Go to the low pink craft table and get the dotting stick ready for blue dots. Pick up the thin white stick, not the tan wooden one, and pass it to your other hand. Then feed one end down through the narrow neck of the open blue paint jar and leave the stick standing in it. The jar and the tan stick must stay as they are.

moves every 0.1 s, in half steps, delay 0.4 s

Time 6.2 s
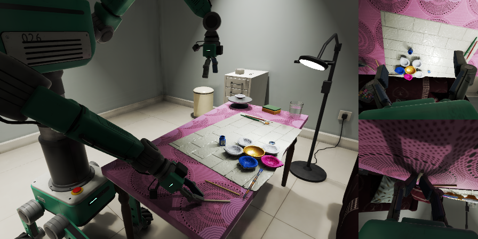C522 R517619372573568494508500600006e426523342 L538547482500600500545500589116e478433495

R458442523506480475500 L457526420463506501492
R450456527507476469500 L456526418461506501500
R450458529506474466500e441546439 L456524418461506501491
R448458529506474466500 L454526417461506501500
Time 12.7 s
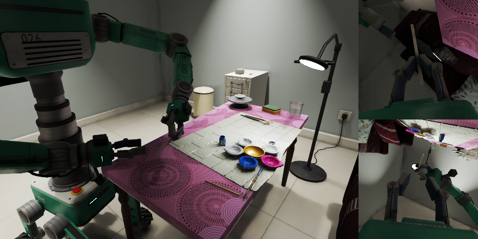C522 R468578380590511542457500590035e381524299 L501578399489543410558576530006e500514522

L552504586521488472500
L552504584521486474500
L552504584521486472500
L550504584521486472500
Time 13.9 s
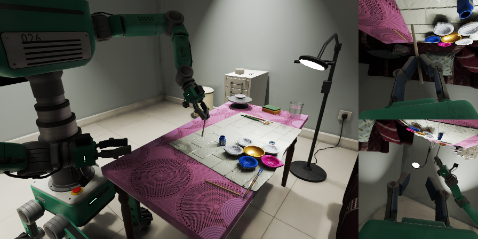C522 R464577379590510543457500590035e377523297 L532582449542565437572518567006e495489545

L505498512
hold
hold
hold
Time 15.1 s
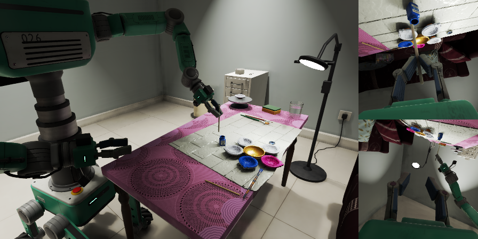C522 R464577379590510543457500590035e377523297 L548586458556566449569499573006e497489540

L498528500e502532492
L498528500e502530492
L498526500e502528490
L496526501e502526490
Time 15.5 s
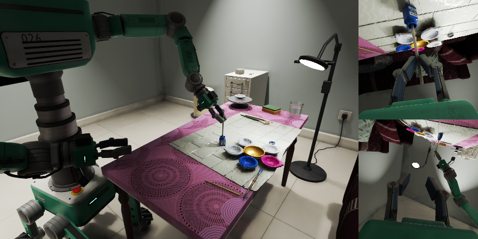C522 R464577379590510543457500590035e377523297 L550593457555566449568499573006e498494538

L498514501e502518492
L498502500e501508494
Le501502496
hold
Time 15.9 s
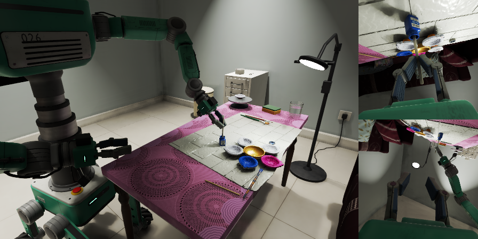C522 R464577379590510543457500590035e377523297 L550599457556566449568499573006e498500537

hold
hold
hold
L498496500500500500540
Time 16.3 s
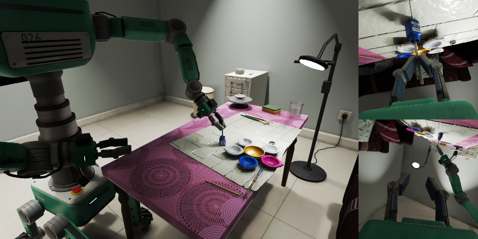C522 R464577379590510543457500590035e377523297 L550600457556566449568498573006e498501537

L498496500502500500540
L498496500500500500540
L498496500500500500540
L500498502500500500533
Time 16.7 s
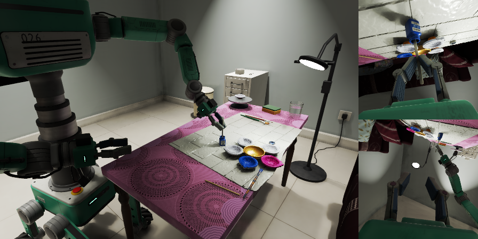C522 R464577379590510543457500590035e377523297 L550600457556566449568499573006e498501537

hold
L498494501
L490486506
L483478512
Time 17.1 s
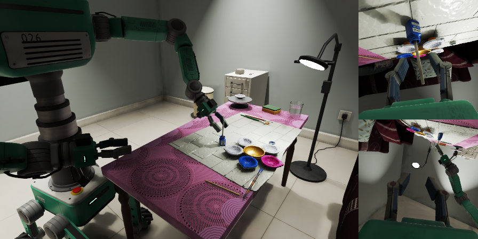C522 R464577379590510543457500590035e377523297 L550600457555566449569498573052e498500537

L472464524
L461452534
L452442540
L449438543e466462566
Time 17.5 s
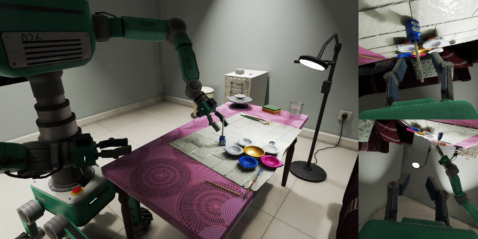C522 R464577379590510543457500590035e377523297 L548598458555566449569498573053e498499539

L451440542e465464562
L456446539e465470553
L467458527
L475474519
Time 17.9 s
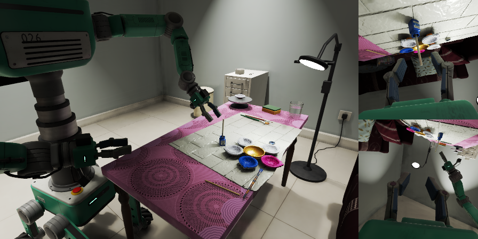C522 R464577379590510543457500590035e377523297 L539587467555566449569498573053e492490551

L488482507
hold
hold
hold
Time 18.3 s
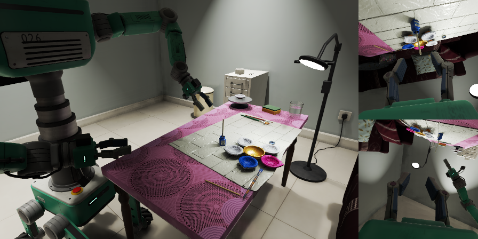C522 R464577379590510543457500590035e377523297 L532579473555566449569498573053e486485561

hold
hold
hold
hold
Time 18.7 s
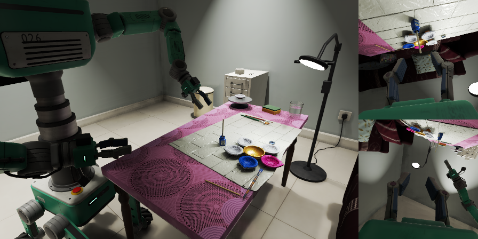C522 R464577379590510543457500590035e377523297 L532578473555566449569498573053e486485561

hold
hold
hold
hold
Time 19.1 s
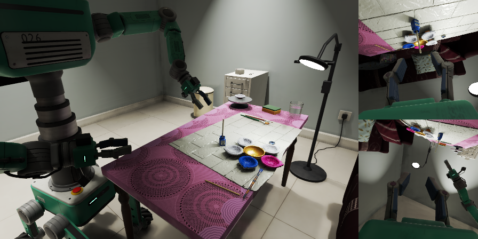C522 R464577379590510543457500590035e377523297 L532578473555566449569498573053e486485561

hold
hold
hold
hold
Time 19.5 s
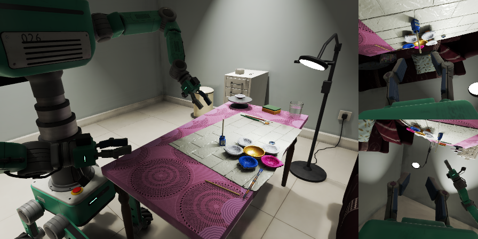C522 R464577379590510543457500590035e377523297 L532578473555566449569498573053e486485561

hold
hold
hold
hold
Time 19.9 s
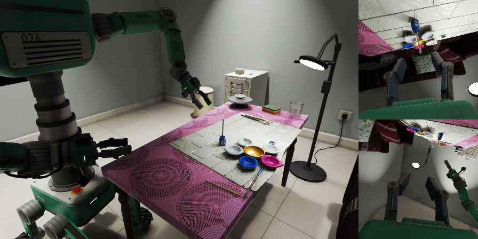C522 R464577379590510543457500590035e377523297 L532578473555566449569498573053e486485561

done
